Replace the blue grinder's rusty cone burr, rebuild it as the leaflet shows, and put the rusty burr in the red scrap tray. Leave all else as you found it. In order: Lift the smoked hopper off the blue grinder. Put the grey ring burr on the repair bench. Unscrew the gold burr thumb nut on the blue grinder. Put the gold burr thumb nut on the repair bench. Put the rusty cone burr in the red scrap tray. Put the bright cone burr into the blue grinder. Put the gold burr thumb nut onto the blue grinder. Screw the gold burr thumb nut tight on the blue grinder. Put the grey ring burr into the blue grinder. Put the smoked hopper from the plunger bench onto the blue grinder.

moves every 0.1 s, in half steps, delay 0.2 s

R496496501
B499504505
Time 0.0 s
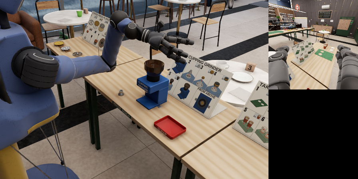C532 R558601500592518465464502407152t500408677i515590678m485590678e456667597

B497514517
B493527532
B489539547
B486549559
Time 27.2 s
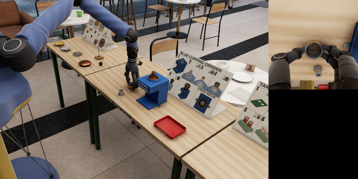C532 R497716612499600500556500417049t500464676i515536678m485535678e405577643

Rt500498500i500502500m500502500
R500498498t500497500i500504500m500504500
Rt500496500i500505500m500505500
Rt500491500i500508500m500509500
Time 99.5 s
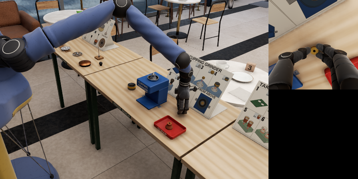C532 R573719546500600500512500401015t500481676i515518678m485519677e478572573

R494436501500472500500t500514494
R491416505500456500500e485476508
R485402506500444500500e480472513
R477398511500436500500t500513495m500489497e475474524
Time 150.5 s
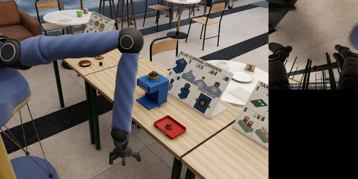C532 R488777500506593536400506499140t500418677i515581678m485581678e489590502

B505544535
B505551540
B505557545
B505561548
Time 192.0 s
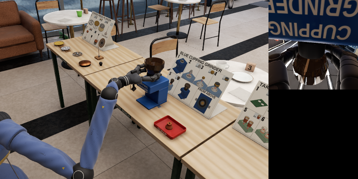C532 R528668575583495556444500583081t500444677i515544678m485552678e436753453

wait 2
R498496500
R500500500
R500502500e494506489
R498504498
R496504499
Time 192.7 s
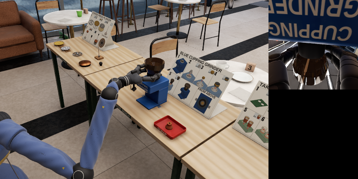C532 R528668575583495556444500583081t500444677i515544678m485552678e436753452

R496506499
R498506498
R498506498
R498506498
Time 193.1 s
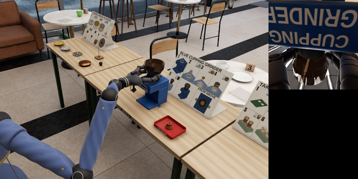C532 R528670575583495556444500583081t500444677i515544678m485553678e435755451

R498504498
hold
hold
R500498498
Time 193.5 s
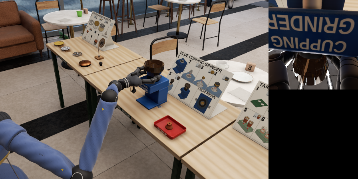C532 R528671575583495556444500583082t500444677i515544678m485553678e435755451

R500496498t500514499i500492499m500485498
Rt500505500i500497500m500495500
Rt500499500i500501500m500501500
Rt500498500i500502500m500502500
Rt500496500i500503500m500502500
Rt500496500i500504500m500503500
Rt500488500i500519500m500512500
Rt500490500i500519500m500513500
Rt500494500m500508500
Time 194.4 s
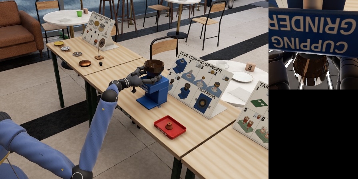C532 R528672575583495556444500583090t500440677i515548678m485557678e435755451

hold
hold
hold
hold
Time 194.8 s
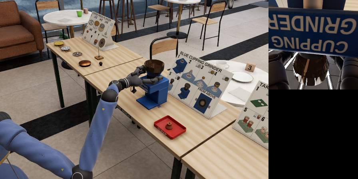C532 R528671575583495556444500583112t500432677i515566678m485567678e435755451

hold
R496496499t500497500i500503500m500502500
R487494494t500489500i500511500m500510500
R476492485t500481500i500519500m500519500
R458488473t500480500i500521500m500520500
R440482462m500514500
R429474453t500493499e491518491
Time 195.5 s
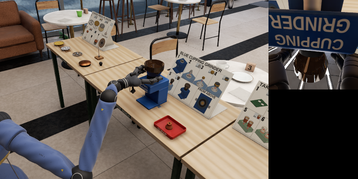C532 R525671573583495556444500583140t500418677i515580678m485581678e434758450

R422468448498500502500e495506491
R420462448497500506500t500499500e506486501
R423456450495500509500e513462506
R429458455493500509500
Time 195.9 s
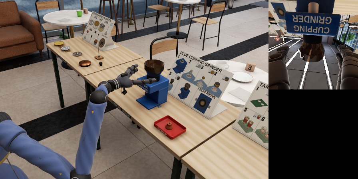C532 R510666563583495556444500583152t500408676i515591678m485590678e433759449

R436458458493500509500e517444506
R456470470e510458499
R472478484e503472496
R487488492e499488496
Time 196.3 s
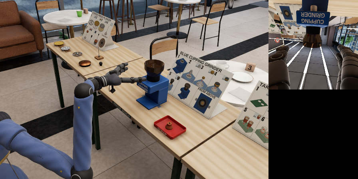C532 R496659553582501557443500582152t500408677i515590678m485590678e436749450

R494492497498500502500e499496494
R498496498
hold
hold
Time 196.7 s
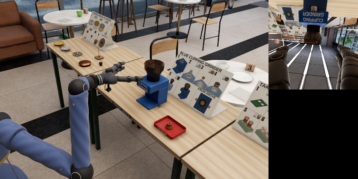C532 R494657552582503557443500582152t500408677i515590678m485590678e437746450

hold
hold
hold
hold
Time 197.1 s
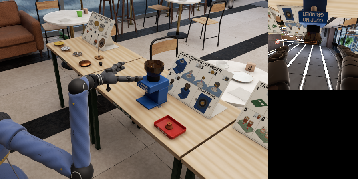C532 R494658552582504556443500583152t500408677i515590678m485590678e437746450

hold
hold
hold
hold
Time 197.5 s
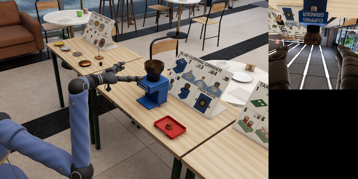C532 R494658552582504556444500583152t500408677i515590678m485590678e437746450

done
